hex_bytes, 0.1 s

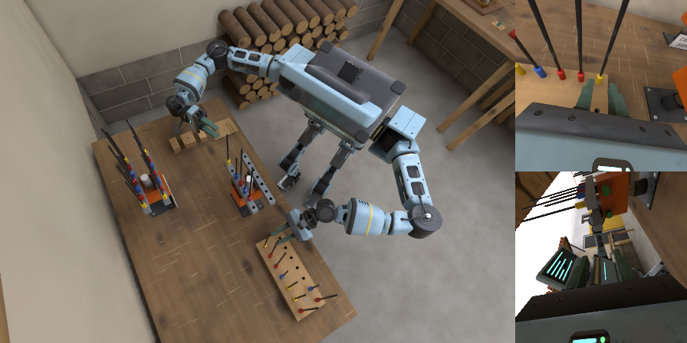R -105 937 670, 82 0 -57, 0 100 0, 44. L 142 1032 271, -76 56 -33, -40 0 92, 26. Base. Camera 1876, 6 88 47, 100 -7 0

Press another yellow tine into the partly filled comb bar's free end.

8008008008008008009987F87F986A800800800C25800800800
